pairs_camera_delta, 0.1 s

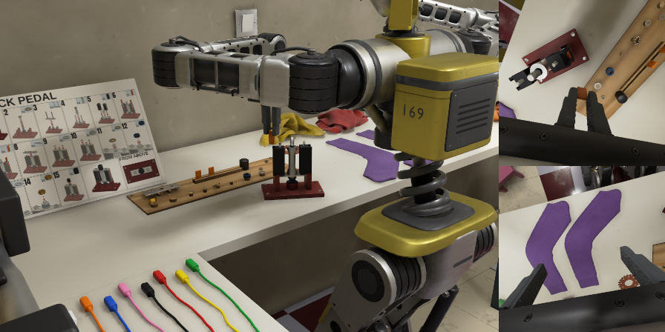R 391 -225 1389, 3 93 36, -82 22 -52, 110. L 56 -91 1291, 3 93 36, -82 -19 54, 15. Base. Camera 1347, -3 -93 -36

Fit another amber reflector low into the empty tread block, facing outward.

R: position x=+0 y=+0 z=+0 | L: position x=+38 y=-13 z=-26 rotation rx=+0.0 ry=+19.7 rz=+7.3 grip=-4
